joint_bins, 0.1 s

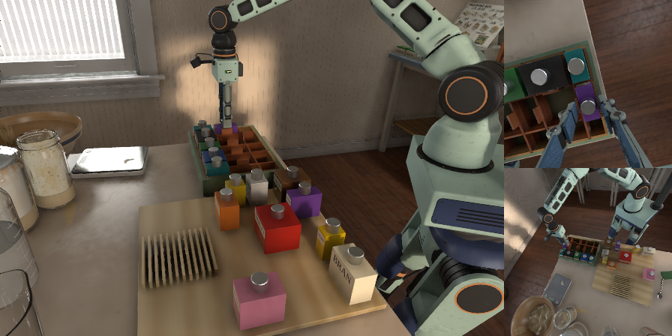R joints 35 51 31 70 -26 65 -33, 616 -187 91, 0 0 -100, 50 -86 0, 41. Torso joints 426. Base. Camera 291 762 480, 21 -85 -49, -97 -25 2

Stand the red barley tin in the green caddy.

128 125 129 127 129 132 127 76 128 128 128 128
